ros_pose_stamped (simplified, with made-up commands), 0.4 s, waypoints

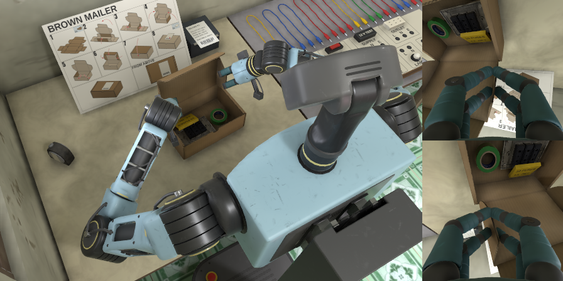R 504 -101 167, 52 30 -80, -13 95 27, 0, tips 18 -7 129, 19 3 127, -19 6 129, -19 -8 129. L 481 115 168, 56 -22 -80, 16 97 -16, 0, tips 18 6 130, 19 -7 130, -19 -7 130, -19 9 131. Base. Camera -136 338 1098, 43 -27 -86, -48 -88 3
right_pose: {position: {x: 0.5040, y: -0.1014, z: 0.1667}, orientation: {x: -0.023, y: 0.948, z: 0.151, w: 0.278}}
right_gripper: {position: 0.0000}
right_thumb: {thumb_x: 0.0184, thumb_y: -0.0071, thumb_z: 0.1286}
right_index: {index_x: 0.0186, index_y: 0.0032, index_z: 0.1272}
right_middle: {middle_x: -0.0186, middle_y: 0.0063, middle_z: 0.1287}
right_ring: {ring_x: -0.0186, ring_y: -0.0079, ring_z: 0.1293}
left_pose: {position: {x: 0.4814, y: 0.1150, z: 0.1681}, orientation: {x: 0.054, y: 0.947, z: -0.100, w: 0.301}}
left_gripper: {position: 0.0000}
left_thumb: {thumb_x: 0.0183, thumb_y: 0.0064, thumb_z: 0.1304}
left_index: {index_x: 0.0186, index_y: -0.0068, index_z: 0.1302}
left_middle: {middle_x: -0.0186, middle_y: -0.0069, middle_z: 0.1303}
left_ring: {ring_x: -0.0186, ring_y: 0.0090, ring_z: 0.1307}
base: {forward: 0.0000, left: 0.0000, turn_left: 0.000}

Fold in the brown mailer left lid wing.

right_pose: {position: {x: 0.5028, y: -0.1014, z: 0.1673}, orientation: {x: -0.023, y: 0.948, z: 0.151, w: 0.278}}
right_gripper: {position: 0.0053}
right_thumb: {thumb_x: 0.0184, thumb_y: -0.0121, thumb_z: 0.1295}
right_index: {index_x: 0.0186, index_y: 0.0105, index_z: 0.1292}
right_middle: {middle_x: -0.0186, middle_y: 0.0074, middle_z: 0.1288}
right_ring: {ring_x: -0.0186, ring_y: -0.0071, ring_z: 0.1291}
left_pose: {position: {x: 0.4818, y: 0.1000, z: 0.1675}, orientation: {x: -0.041, y: 0.948, z: -0.068, w: 0.309}}
left_thumb: {thumb_x: 0.0182, thumb_y: 0.0044, thumb_z: 0.1296}
left_index: {index_x: 0.0186, index_y: -0.0033, index_z: 0.1287}
left_middle: {middle_x: -0.0186, middle_y: -0.0039, middle_z: 0.1286}
left_ring: {ring_x: -0.0186, ring_y: 0.0031, ring_z: 0.1288}
